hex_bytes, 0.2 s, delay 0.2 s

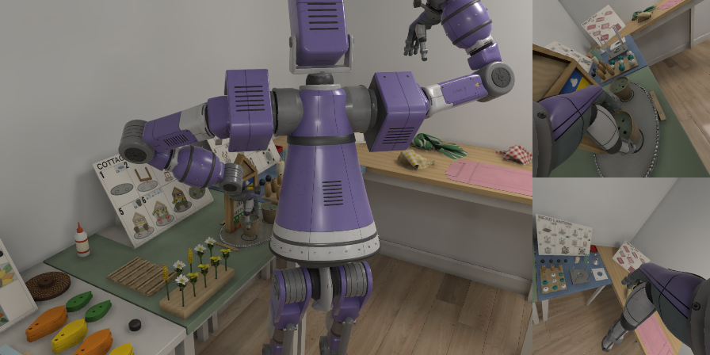R 471 210 1501, 0 100 0, -15 0 99, 96, tips 15 -12 123, 21 106 124, 4 106 125, -13 107 122. L -50 733 1373, 5 100 -2, -28 0 -96, 52, tips 19 -12 125, 21 -78 125, 4 -80 125, -12 -74 122. Base. Camera 799, 0 39 92, 100 0 0

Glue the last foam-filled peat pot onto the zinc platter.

8008008008008008000008008008008008008008008008008008008007F88068227E67AF8479C1800800800800800800800800800800800800800800800
